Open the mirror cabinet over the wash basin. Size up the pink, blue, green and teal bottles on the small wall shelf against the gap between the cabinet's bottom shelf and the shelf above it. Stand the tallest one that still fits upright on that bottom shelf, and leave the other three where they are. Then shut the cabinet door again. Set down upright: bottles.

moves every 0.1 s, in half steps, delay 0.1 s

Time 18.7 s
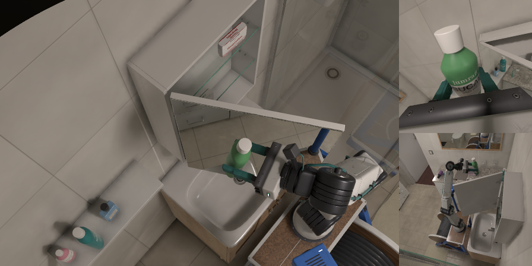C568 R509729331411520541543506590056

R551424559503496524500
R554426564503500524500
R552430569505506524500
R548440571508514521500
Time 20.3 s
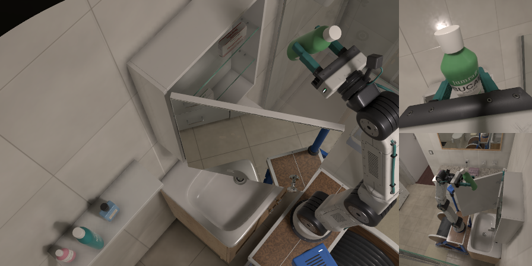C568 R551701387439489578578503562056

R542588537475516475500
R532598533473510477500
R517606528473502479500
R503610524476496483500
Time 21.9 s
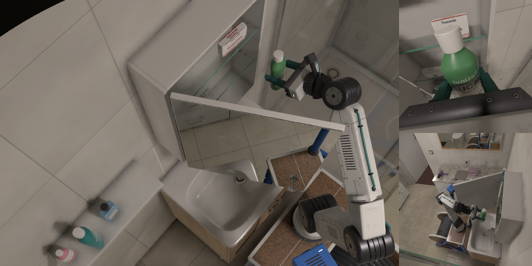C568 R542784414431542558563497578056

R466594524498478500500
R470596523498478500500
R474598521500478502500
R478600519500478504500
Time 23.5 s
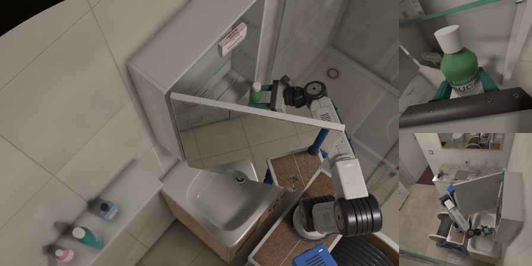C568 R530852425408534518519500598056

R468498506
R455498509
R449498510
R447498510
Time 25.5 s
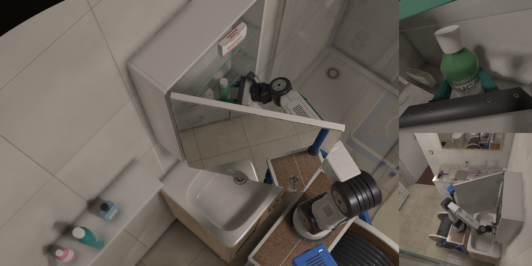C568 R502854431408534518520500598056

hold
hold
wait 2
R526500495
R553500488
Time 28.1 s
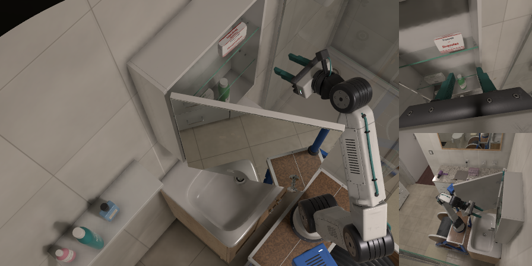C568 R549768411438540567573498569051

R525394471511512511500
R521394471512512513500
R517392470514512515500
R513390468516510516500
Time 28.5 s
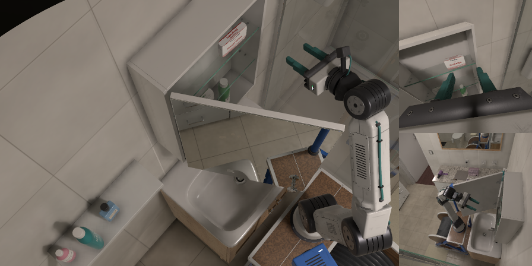C568 R554744404442528576579499561051

R506388465518506518500
R498390464519502522500
R488390461519498526500
R477394458519492528500
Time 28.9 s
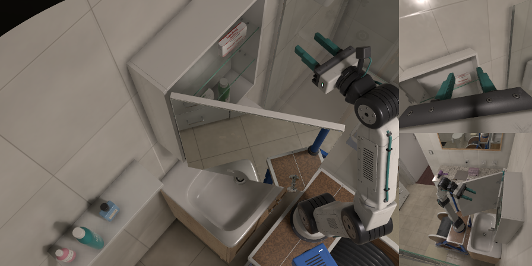C568 R555720396442510581581504558051

R467406453519486528500
R458420448515482526500
R453442445511478523500
R449462443506476517500
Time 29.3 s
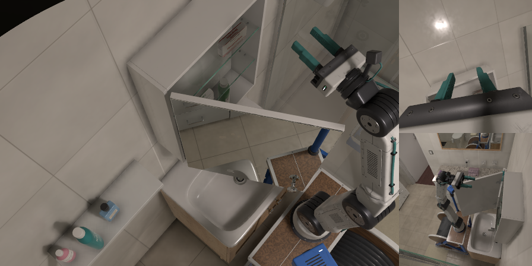C568 R548701386434489574573512567051

R451478439503476510500
R449494439498474504500
R454508435496474500500
R456518435493476495500
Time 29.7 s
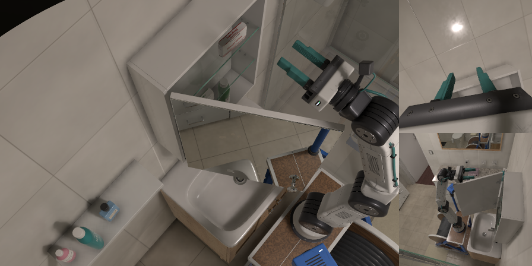C568 R537697373423484561559517579051

R460526434493476491500
R459536436492478487500
R464544434492480483500
R462554432491480477500
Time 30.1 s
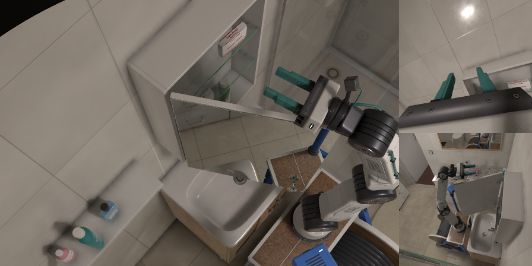C568 R530703361414491550548517586051

R464562432491484473500
R466576431490488469500
R468586431490492465500
R477592440490498463500
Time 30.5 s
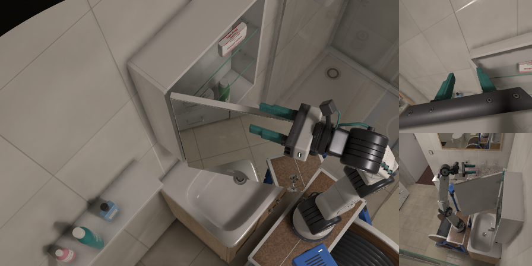C568 R521719344409515539541514590051

R482598448490502461500
R495602458490506463500
R502606466490510463500
R513612476488512465500
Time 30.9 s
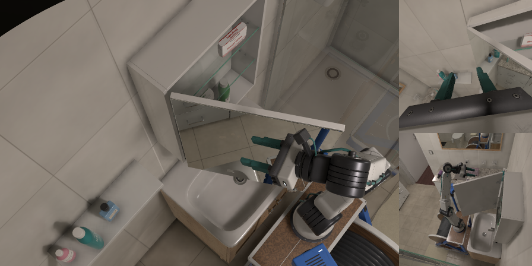C568 R518741333418542539547509588051

R518614484486514467500
R528612495486514469500
R528614497487516471500
R534612502485518476500
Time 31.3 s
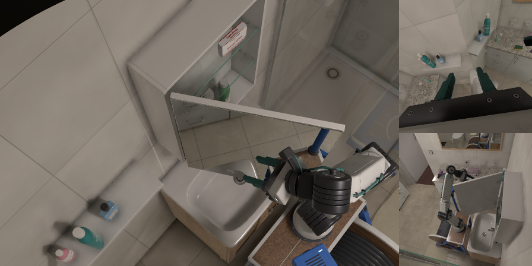C568 R522766331435563542558504582051

R534612502483518478500
R537608504484520480500
R537608504486520479500
R539608504486522481500
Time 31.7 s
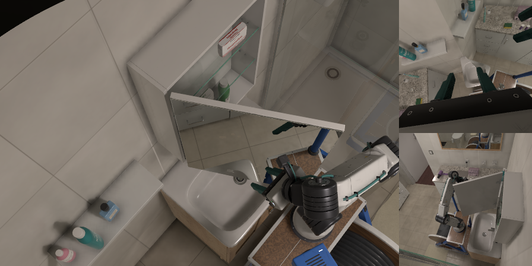C568 R530791331453577543570503571051

R541606503484524484500
R543606503482524486500
R547604503485526488500
R551602504485530488500
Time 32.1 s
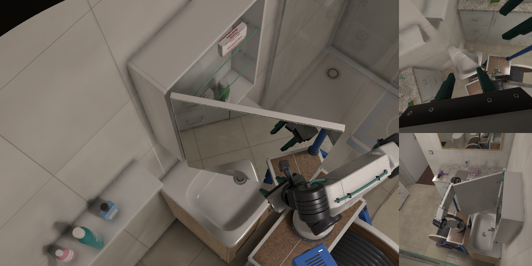C568 R538812332468585541580502559051

R553598506485532490500
R557590510485532492500
R557582510487534493500
R551566508491534495500
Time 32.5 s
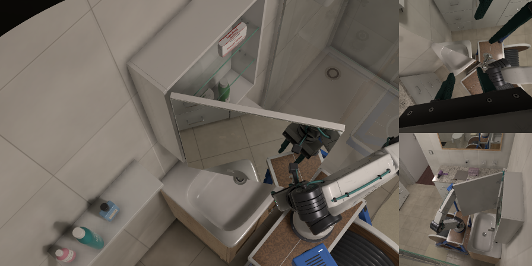C568 R551836334485592536594501535051

R541550509496532496500
R531534509498528498500
R521522506500524500500
R514510502502520500500
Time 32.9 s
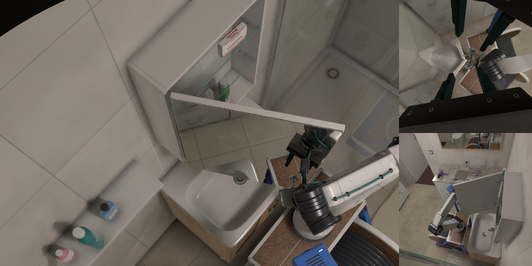C568 R560846336495593536599500513051

R508504501502514498500
R502502502
R500500500500502500500
R500500500
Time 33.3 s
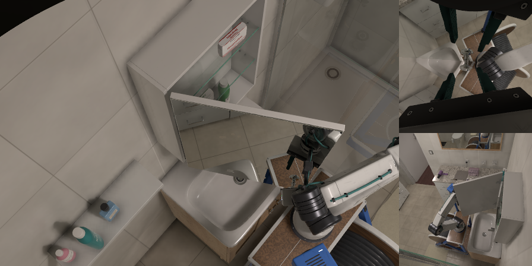C568 R561847336499593537600500504051

hold
R500504502502502500500
R501514506506506499500
R501524510512508501500
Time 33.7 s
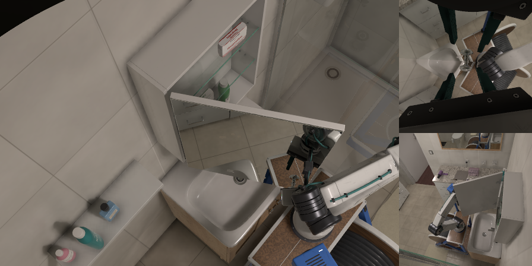C568 R561848337499592538600500503051

R499526512514510500500
R499526512512510501500
R501522512512510501500
R501520510510508499500
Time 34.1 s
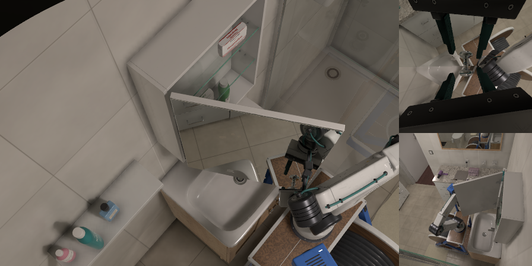C568 R561853339502589546600500496051

R499518508508508499500
R501514506508506499500
R500508504
hold
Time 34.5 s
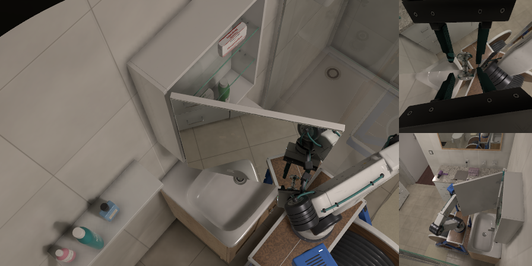C568 R561857341505585552600500490051

hold
R500498500500500500460
R500500500500500500460
R500500500500500500460
hold
R500500500500500500461
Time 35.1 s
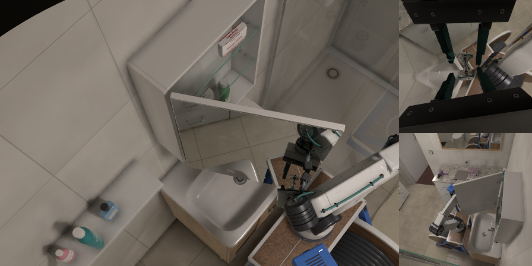C568 R561858341505585552600500490051

hold
R500500504
R504500522502494500500
R509500541502486500500
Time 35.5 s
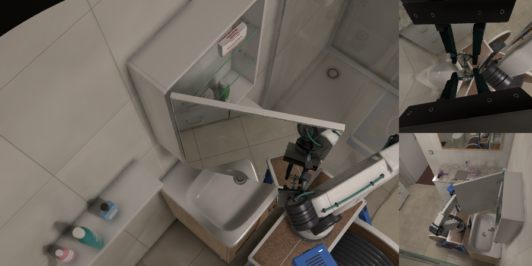C568 R562858342505585553600500491035

R510498555504482502500
R509498561504482502500
R507498564504482502500
R505498562504482502500
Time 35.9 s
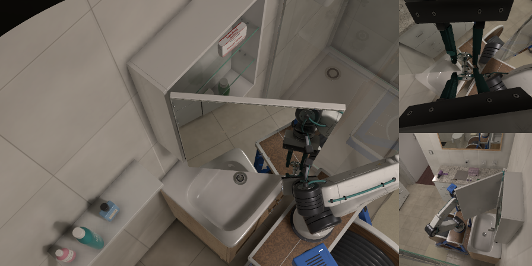C568 R564858353499584554600499503035

R503500558504482502500
R500500552504484502500
R498500551504484502500
R497500549504486502500
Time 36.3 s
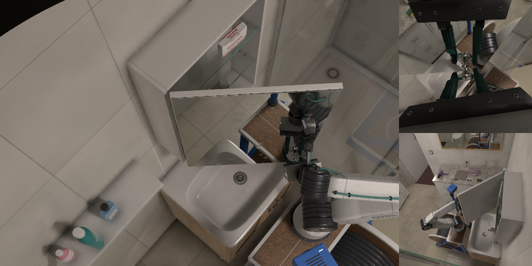C568 R565858366491583556599499517035

R495500547504486502500
R495500545504486502500
R493500545504488502500
R491500547504488502500
